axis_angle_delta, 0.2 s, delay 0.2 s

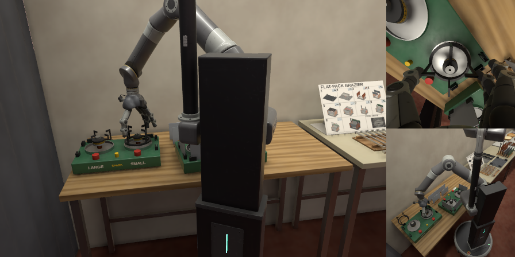R 212 560 157, -1 0 -100, 96 -27 -1, 122, tips 0 -76 176, 30 94 176, 0 70 179, -30 95 176. Base. Camera -921 -193 656, 87 35 -36, 36 -93 -3

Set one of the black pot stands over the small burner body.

position: 0.1 -0.1 -0.1; rotation: 0.26 0.00 -0.97 0.3; gripper: 10.7; thumb: 0.0 2.7 0.3; index: 0.0 0.0 0.0; middle: 0.0 -4.2 -0.2; ring: 0.0 0.0 0.0
base: 0.0 0.0 0.0
